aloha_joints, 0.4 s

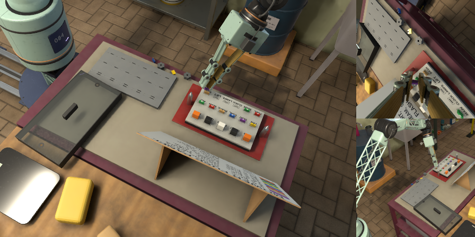R joints -5 49 71 -30 79 68, 899 -86 968, -23 -51 -83, 73 48 -49, 17. Torso joints 26. Base. Camera 1022 -716 1800, -16 47 -87, 89 44 8
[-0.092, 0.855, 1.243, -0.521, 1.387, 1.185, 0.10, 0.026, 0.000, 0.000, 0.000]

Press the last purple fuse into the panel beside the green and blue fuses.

[-0.160, 0.950, 1.155, -0.724, 1.497, 0.655, 0.00, 0.026, 0.000, 0.000, 0.000]
